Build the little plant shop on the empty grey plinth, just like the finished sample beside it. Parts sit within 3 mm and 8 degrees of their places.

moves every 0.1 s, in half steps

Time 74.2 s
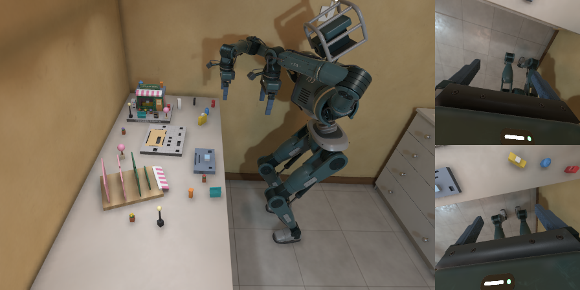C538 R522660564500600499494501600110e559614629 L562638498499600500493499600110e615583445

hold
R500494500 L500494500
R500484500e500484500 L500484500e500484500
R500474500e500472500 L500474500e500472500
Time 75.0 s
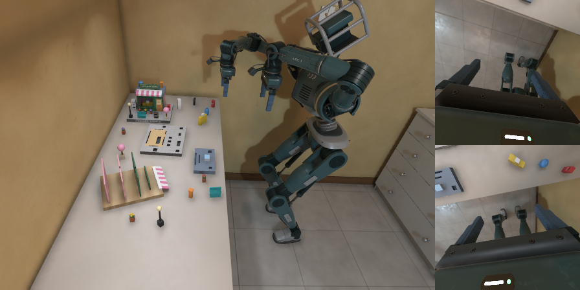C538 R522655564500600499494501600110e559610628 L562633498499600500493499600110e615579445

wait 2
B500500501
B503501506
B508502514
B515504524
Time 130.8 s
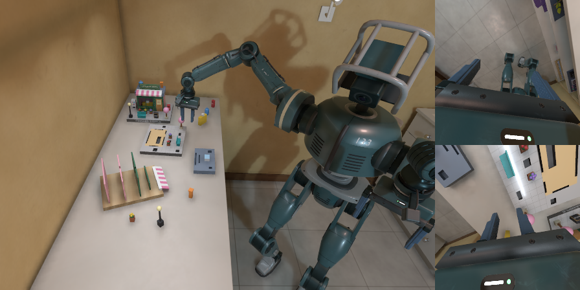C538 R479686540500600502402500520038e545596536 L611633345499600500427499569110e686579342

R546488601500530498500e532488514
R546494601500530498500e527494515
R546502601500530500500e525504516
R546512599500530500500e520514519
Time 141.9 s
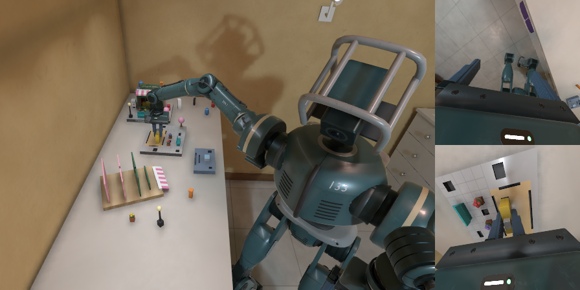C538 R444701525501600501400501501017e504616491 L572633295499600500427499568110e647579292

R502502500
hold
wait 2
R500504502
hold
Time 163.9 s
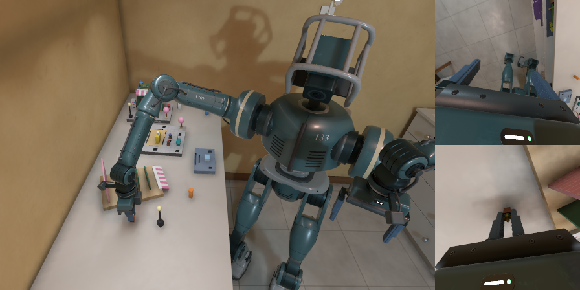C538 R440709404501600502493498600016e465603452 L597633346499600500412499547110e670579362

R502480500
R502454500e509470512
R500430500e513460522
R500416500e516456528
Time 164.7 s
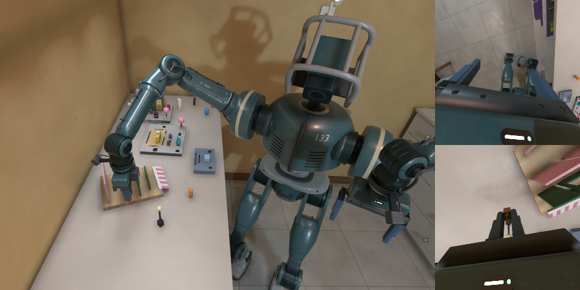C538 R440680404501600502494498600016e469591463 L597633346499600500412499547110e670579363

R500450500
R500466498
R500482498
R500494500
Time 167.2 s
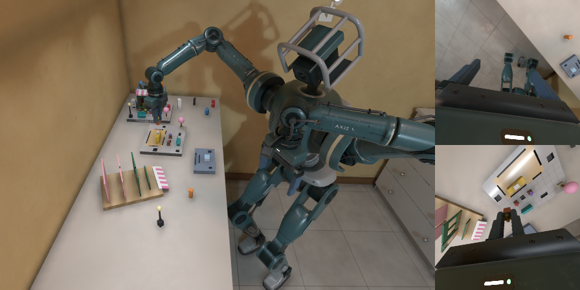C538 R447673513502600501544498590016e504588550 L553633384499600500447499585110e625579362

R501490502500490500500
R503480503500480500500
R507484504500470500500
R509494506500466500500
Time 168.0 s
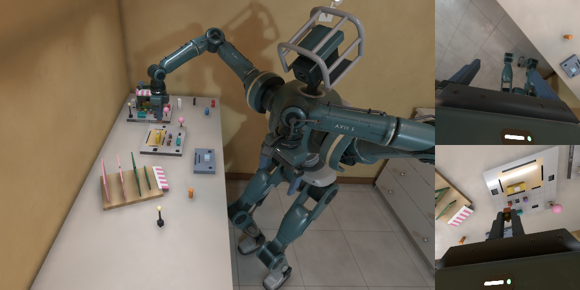C538 R449672515502600501501499600016e506590556 L553633384499600500447499585110e625579362

R506512508500464500500
R507512506500464500500
R507514506500464500500
R507514506500462500500e504508511
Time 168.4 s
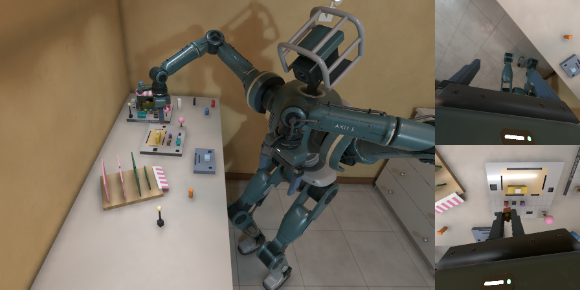C538 R450675517502600502474499597016e506593559 L553633384499600500447499585110e625579362

R508516508500462500500e504508511
R507514506500464500500
R507516506500464500500
R507516506500464500500
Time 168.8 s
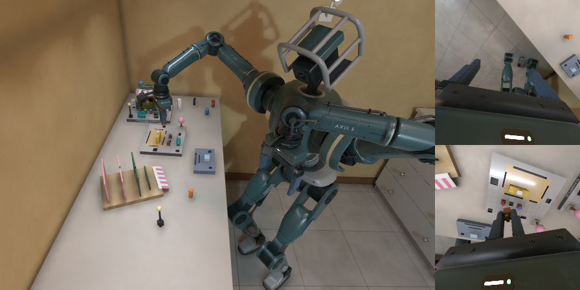C538 R452678518502600502449499586016e506596561 L553633384499600500447499585110e625579362

R506518508500462502500
R507516506500462500500
R509518506500464500500
R509518506500464500500
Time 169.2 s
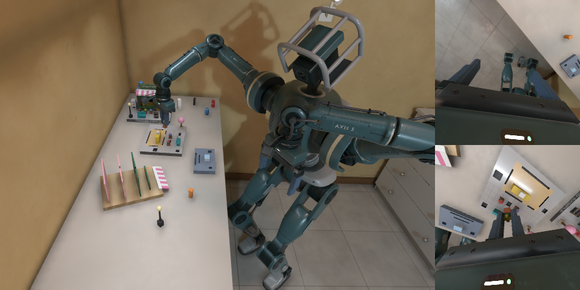C538 R454682519501600502427499568016e506599564 L553633384499600500447499585110e625579362

R506520508500464500500
R506520508500462500500
R507522506500462500500
R507522506500464500500
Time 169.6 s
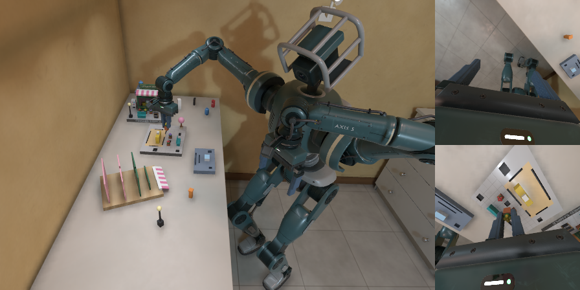C538 R455686521501600502411500545016e507602566 L553633384499600500447499585110e625579362

R507524506500464500500
R507526506498464500500
R506528508500464500500
R506532508500464500500
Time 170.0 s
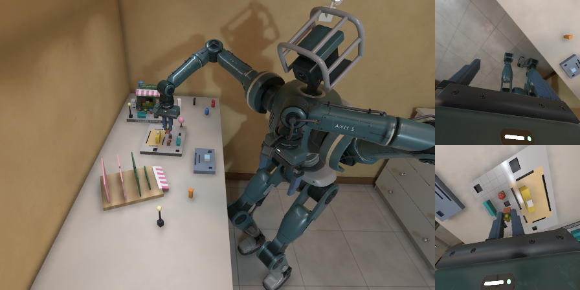C538 R457692523501600502402501520016e507606568 L553633384499600500447499585110e625579362

R507538506500466500500
R507544504500470500500
R503544503500480500500
R500538502500490502500
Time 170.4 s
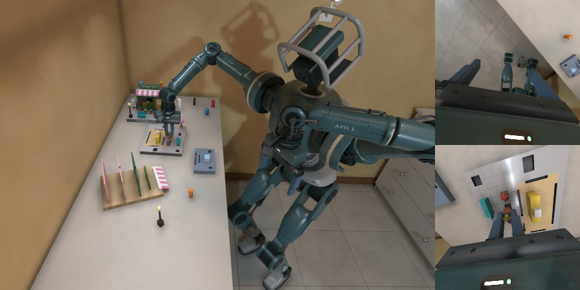C538 R458701523501600502400501501016e505609568 L553633384499600500447499585110e625579362

R500522502
hold
hold
hold
R500500498
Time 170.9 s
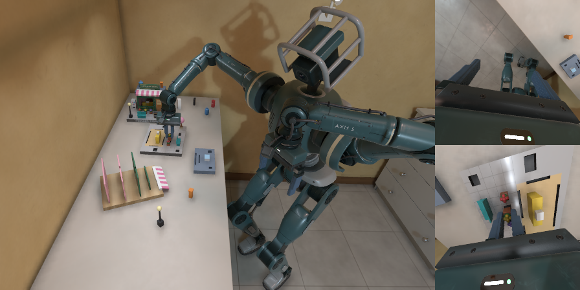C538 R458703524501600502400501500016e505610568 L553633384499600500447499585110e625579362

R499504496500500498500
R497508495
R497508497
R499506498
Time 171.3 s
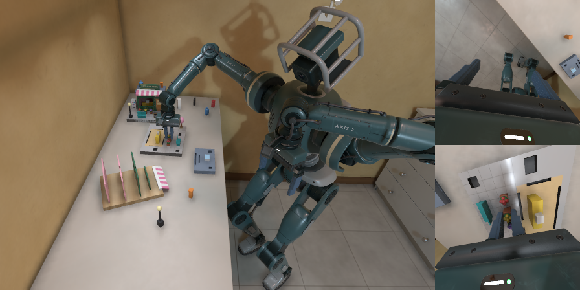C538 R457704523502600502400502500016e503610566 L553633384499600500447499585110e625579362

R500506498
R500506500
R500506500
R500508500
R500512500
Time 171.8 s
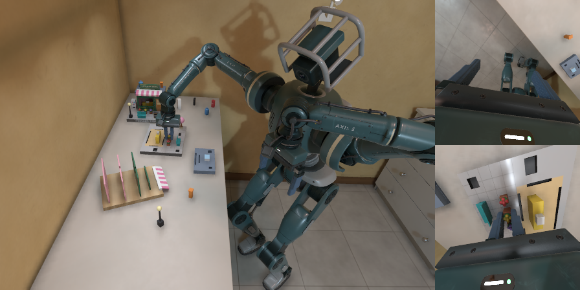C538 R457705523501600502400501500016e503610566 L553633384499600500447499585110e625579362

R500514500
R498502500
hold
hold
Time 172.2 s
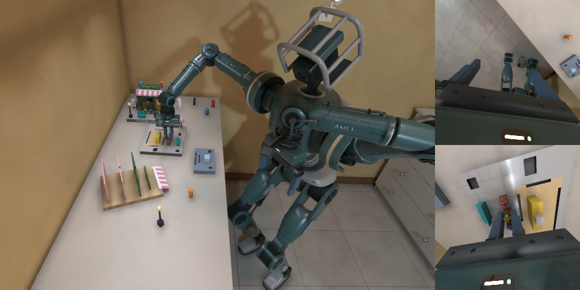C538 R457705522501600502400502500016e503610565 L553633384499600500447499585110e625579362

hold
hold
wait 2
R502502500502498500500
R502504500
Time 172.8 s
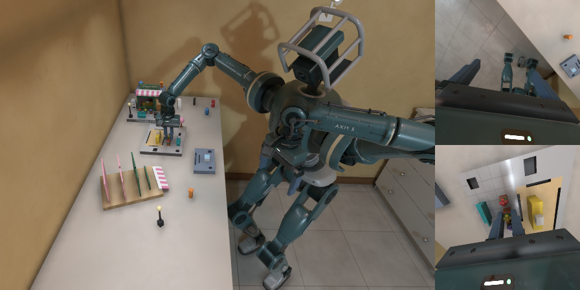C538 R457705522501600503400501499016e503610565 L553633384499600500447499585110e625579362

R502506499
R502508499
R502508500
hold
R501510502
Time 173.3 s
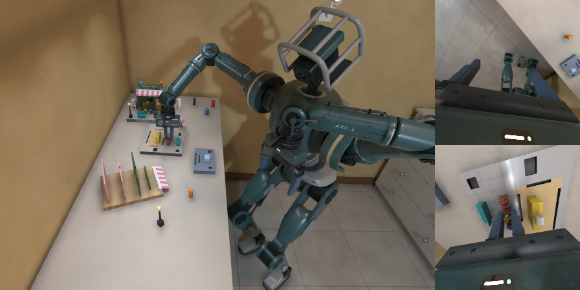C538 R457705522501600503400501499016e503609565 L554633384499600500447499585110e625579362

hold
R500510502
R500510500
hold
R500512500
hold
R502512500
R498502500
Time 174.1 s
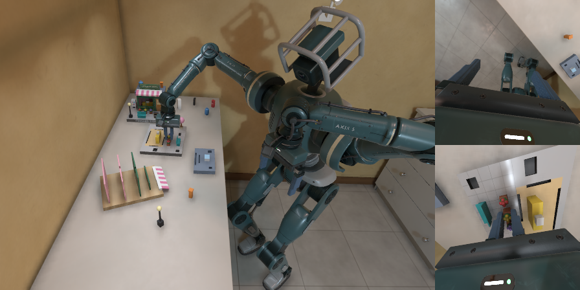C538 R457705522501600503400501499016e502609565 L554633384499600500447499585110e625579362

hold
hold
hold
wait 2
R500502500502500500500
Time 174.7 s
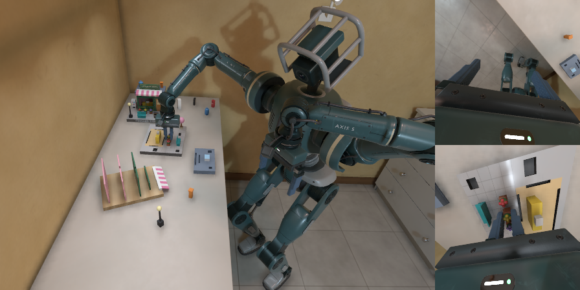C538 R457705522501600503400501499016e502609565 L553633384499600500447499585110e625579362

R500502500504500501500
R500504502
R501506502
R499508504
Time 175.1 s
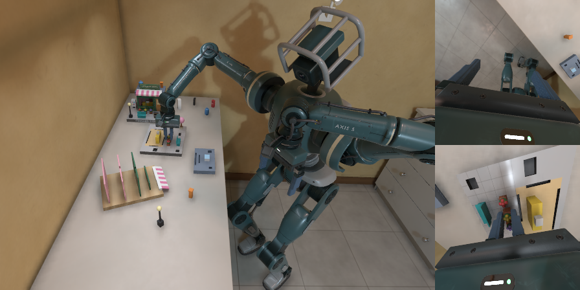C538 R457705522500600504400500499016e502609564 L553633384499600500447499585110e625579362

R500508502
R500508502502500499500
R500510500
hold
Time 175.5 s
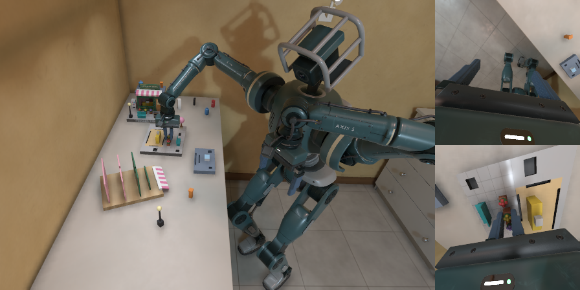C538 R457705522501600505400501499016e502609563 L553633384499600500447499585110e625579362

R502510500
hold
R501512502
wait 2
R501514502
R501516502
R498502500500500500500
R500502500
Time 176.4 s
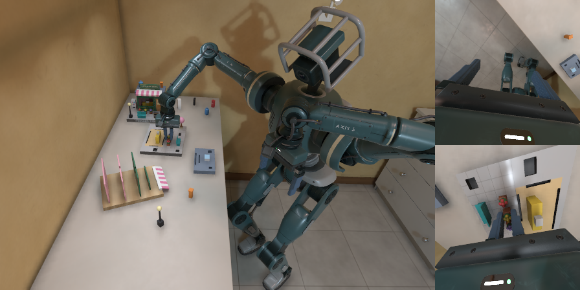C538 R457705522500600505400501499016e502609563 L553633384499600500447499585110e625579362

hold
hold
hold
hold
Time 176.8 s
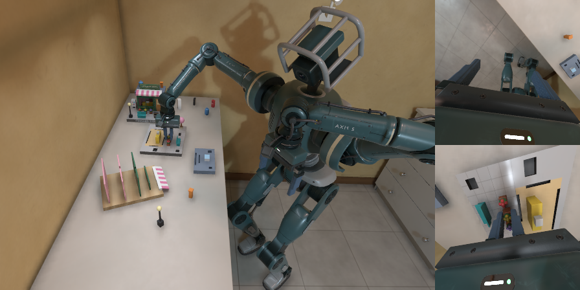C538 R457705522500600505400500499016e502609564 L553633384499600500447499585110e625579362

R501482502
R503462503
R507438504
R517430506
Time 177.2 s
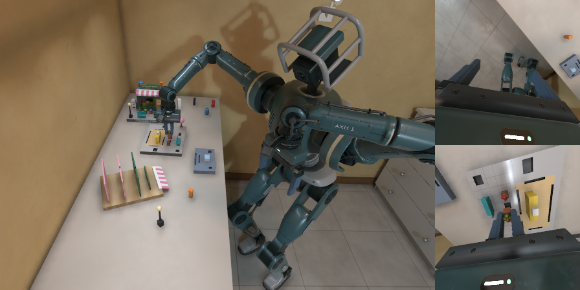C538 R458695523500600505400500499016e505607567 L553633384499600500447499585110e625579362

R530452513500500498500
R542482520
R548498524e538548550
R549500520e539536544
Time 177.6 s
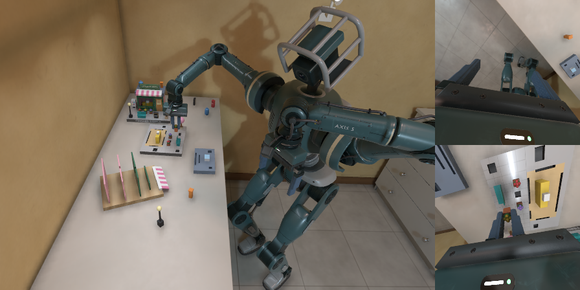C538 R467691527501600505400501499016e513612577 L553633384499600500447499585110e625579362

R551500518502498500500e535488525
R554500523e535444508
R555500527
R566506534
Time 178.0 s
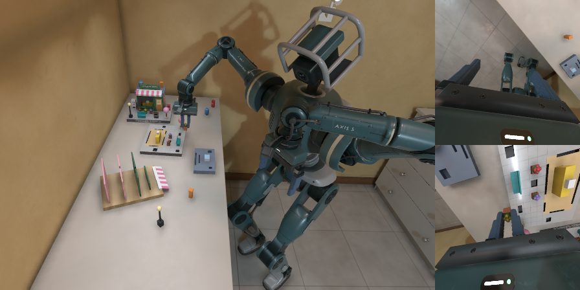C538 R479691532500600506400500498016e521605580 L553633384499600500447499585110e625579362

R578514537500500498500
R559542528
R526572512
R506576501
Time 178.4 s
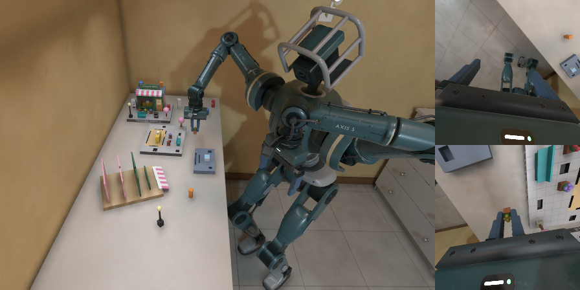C538 R489702537501600506400501498016e525599581 L553633384499600500447499585110e625579362

R500556500
R500528500
R500510500
hold
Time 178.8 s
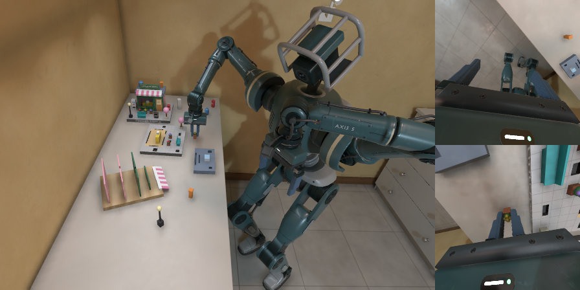C538 R489707537501600506400501498016e522605581 L553633384499600500447499585110e625579362

R500500500
hold
R500502500
R500506500500502500500
R498508500
R498508500
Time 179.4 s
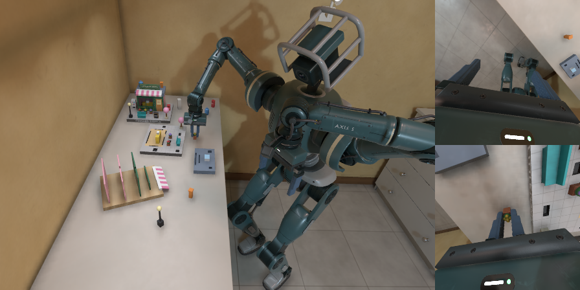C538 R488708537501600506400501499016e522606581 L553633384499600500447499585110e625579362

R500506500498500500500
R500504500
R500504502
R500506502
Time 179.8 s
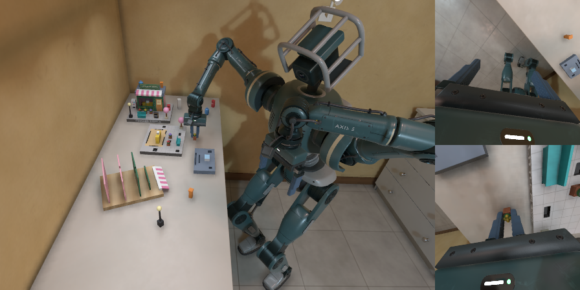C538 R488709537501600505400501499016e522607581 L553633384499600500447499585110e625579362

R500500500
hold
hold
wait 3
R500500500500500500514
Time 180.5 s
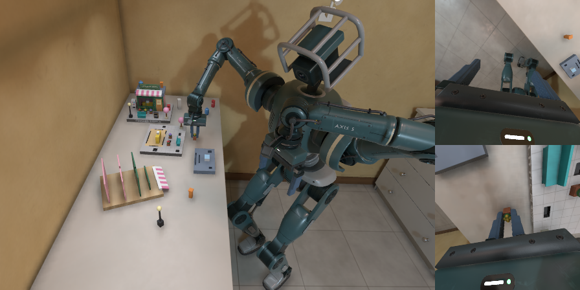C538 R488709537501600506400501499016e522607581 L553633384499600500447499585110e625579362

hold
hold
hold
hold
hold
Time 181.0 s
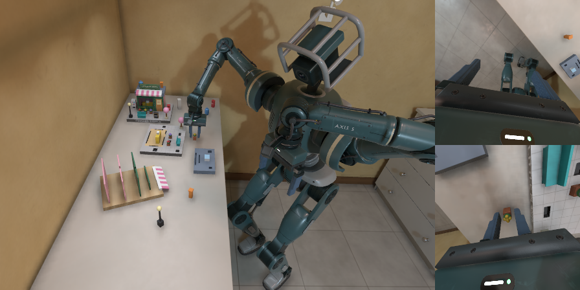C538 R488709537501600506400501499030e522607581 L553633384499600500447499585110e625579362

R500478502
R500456502500500500506
R500446500498500500500
R500454500496500499500
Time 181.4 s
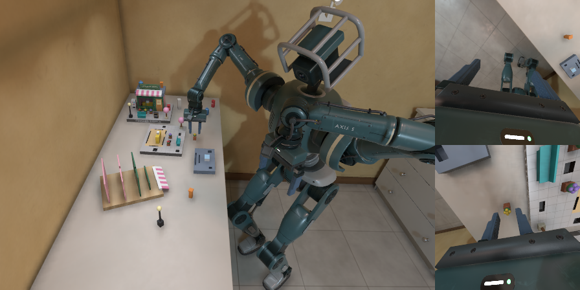C538 R488701537501600505400501499036e525600581 L553633384499600500447499585110e625579362

R500484500496500499500
R500512500496500501500
R500516500
hold
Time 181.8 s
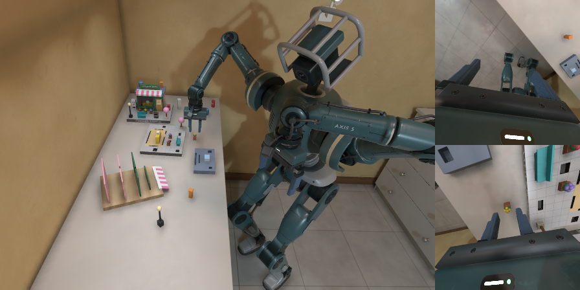C538 R488701537501600502400501499036e526599581 L553633384499600500447500585110e625579362

hold
hold
R500520498500502498500
R501538496
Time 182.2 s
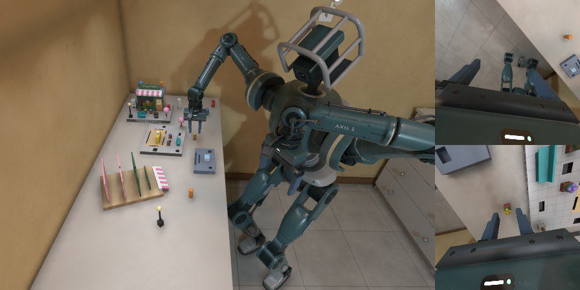C538 R488702537501600502400501500036e525600581 L553633384499600500447499585110e625579362

R500540498
R500530500
R500520500
R500514500
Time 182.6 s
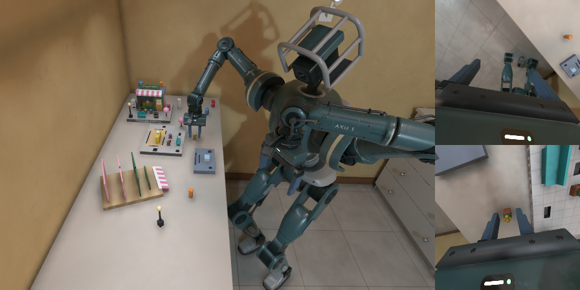C538 R488709537501600502400501500036e522606582 L553633384499600500447499585110e625579362

hold
hold
hold
R500500500500500500474
hold
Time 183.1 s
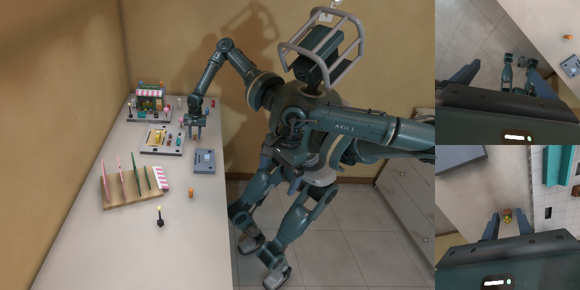C538 R489710537501600503400501500031e522607582 L553633384499600500447499585110e625579362

hold
hold
hold
hold
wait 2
